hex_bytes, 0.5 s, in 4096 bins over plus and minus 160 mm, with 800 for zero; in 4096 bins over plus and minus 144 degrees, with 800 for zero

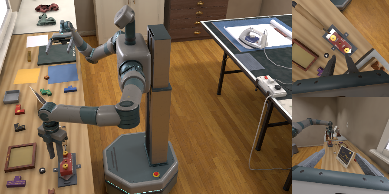R -548 934 1790, -5 23 -97, -99 11 8, 128. L -409 1097 1039, -1 100 -7, 89 -2 -45, 39. Base. Camera 2016, 0 58 81, 100 -1 0

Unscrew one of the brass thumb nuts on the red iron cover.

8008008008008008000008B19558E182381CA83B2A800800800
